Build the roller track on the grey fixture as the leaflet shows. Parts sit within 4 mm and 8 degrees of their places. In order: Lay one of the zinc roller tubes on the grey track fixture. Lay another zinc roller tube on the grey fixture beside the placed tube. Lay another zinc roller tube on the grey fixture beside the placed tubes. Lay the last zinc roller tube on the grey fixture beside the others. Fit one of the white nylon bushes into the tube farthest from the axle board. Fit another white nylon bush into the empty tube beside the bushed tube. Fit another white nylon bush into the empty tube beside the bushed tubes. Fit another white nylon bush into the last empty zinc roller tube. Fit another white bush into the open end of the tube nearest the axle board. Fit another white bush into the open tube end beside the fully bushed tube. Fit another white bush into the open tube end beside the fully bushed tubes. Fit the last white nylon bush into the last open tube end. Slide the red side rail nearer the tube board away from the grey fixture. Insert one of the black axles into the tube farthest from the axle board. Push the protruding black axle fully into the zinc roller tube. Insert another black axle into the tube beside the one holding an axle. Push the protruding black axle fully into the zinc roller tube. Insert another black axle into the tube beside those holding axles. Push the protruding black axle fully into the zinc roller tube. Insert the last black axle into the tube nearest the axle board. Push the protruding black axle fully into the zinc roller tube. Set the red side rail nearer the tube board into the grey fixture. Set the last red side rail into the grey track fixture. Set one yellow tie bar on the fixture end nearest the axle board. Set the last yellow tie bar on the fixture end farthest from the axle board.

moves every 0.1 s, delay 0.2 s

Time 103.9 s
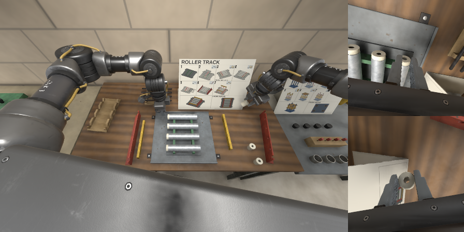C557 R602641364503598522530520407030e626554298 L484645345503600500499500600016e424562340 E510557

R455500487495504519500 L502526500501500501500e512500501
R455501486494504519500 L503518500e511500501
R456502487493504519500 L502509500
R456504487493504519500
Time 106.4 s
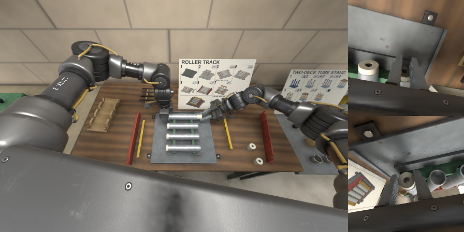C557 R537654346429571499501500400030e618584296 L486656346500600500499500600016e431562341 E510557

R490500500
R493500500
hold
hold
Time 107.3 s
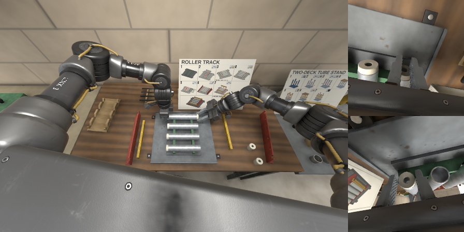C557 R533654346430571499501500400044e616585297 L486656346500600500499500600016e431562341 E510557

R501499499
R509495499
R517491499499501499504
R522492494496502495500
R523497488493503490500
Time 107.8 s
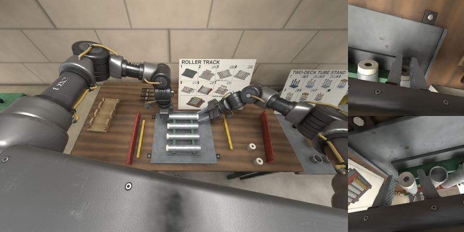C557 R537652346430571499500500400044e619583296 L486656346500600500499500600016e432562341 E510557

R524499484491504487500
R525500483490505486500
R526500482489505485500
R526500482489505485500
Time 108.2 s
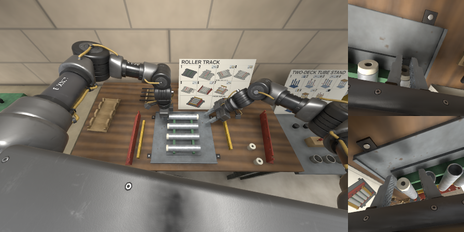C557 R547651340442582495493489401048e622578296 L486656346500600500499500600016e432562341 E510557

R526499483490506485500
R526499482491506484500e501483505
R527499482491506484500e500480506
R527498482491506484500e498477508
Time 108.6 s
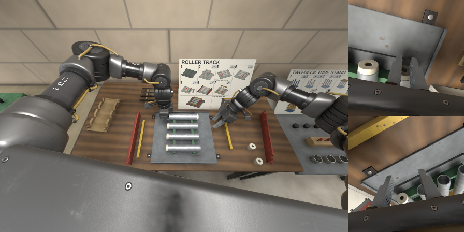C557 R558651333460591487481478404048e623572297 L486656346500600500499500600016e431562341 E510557

R526498483492506484500e497477508
R525498483493506484500e496478508
R526498482493506483500e493479510
R527497482493506483500e493479508
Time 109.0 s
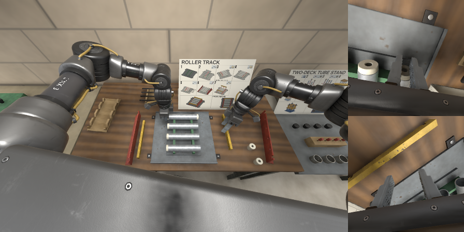C557 R569651326480596479467474409048e622563300 L486656346500600500499500600016e432562341 E510557

R526497482493506484500e492481508
R526497483494506484500e491482508
R526497483494506483500e488483509
R527496482495506483500e488483510
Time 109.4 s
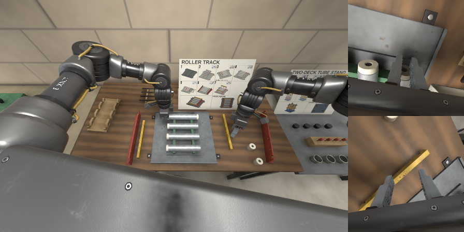C557 R580650319501596471453475415048e619555303 L486656346500600500499500600016e431562341 E510557

R526497482495506483500e487485510
R526497483496506483500e486487509
R526496483496506482500e485490510
R526494483497506482500e485487510
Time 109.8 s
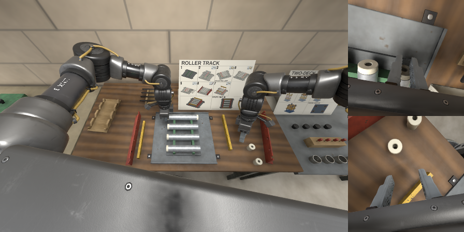C557 R591649311521591464440483422048e614549307 L486657345500600500499500600016e432562341 E510557

R525497482497506483500e483492509
R524497484497505484500e484494509
R518504488498504488500e487503507
R510509494499502493500
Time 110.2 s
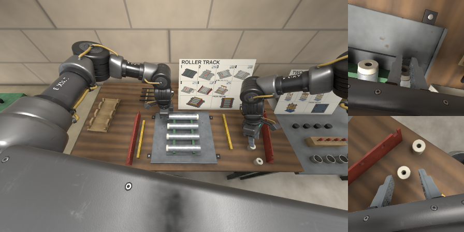C557 R602646304539582458431496427048e608545310 L486656345500600500499500600016e432562341 E510557

R504509497499501497500
hold
R500500500
hold
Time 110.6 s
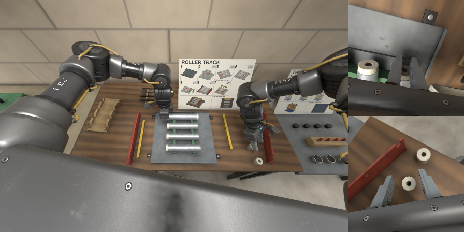C557 R604650303544579457430500429048e606548312 L486656346500600500499500600016e431562341 E510557

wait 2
R500509500
R499518501
R498522501
R498519501
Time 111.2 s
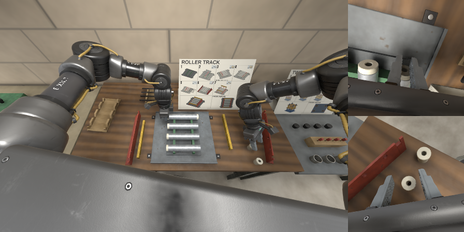C557 R604653303543579456430500429048e605551312 L486656346500600500499500600016e432562341 E510557

R499511500
R500504500
hold
hold
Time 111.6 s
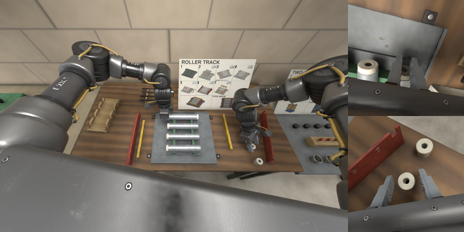C557 R604658303543579456430500429048e603555312 L486656346500600500499500600016e431562341 E510557

R500500500500500500460
R500500500500500500460
R500499500500500500460
R500499500500500500460
hold
